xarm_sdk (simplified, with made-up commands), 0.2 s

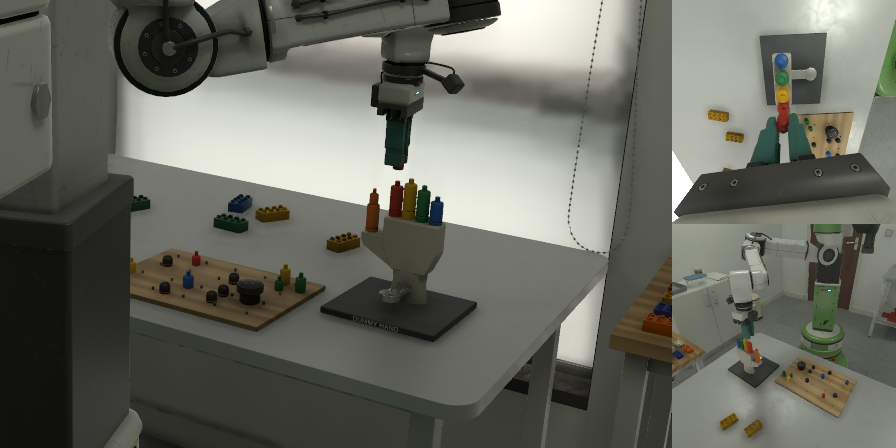R 841 -236 248, 0 0 -100, -98 20 0, 17. Base. Camera -857 -366 651, 95 12 -29, 15 -99 6
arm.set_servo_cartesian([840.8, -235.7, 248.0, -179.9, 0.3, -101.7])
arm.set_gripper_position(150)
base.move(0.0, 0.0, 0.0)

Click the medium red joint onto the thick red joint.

arm.set_servo_cartesian([840.5, -236.6, 240.6, -179.9, 0.3, -101.8])
arm.set_gripper_position(0)
base.move(0.1, 0.1, 0.0)
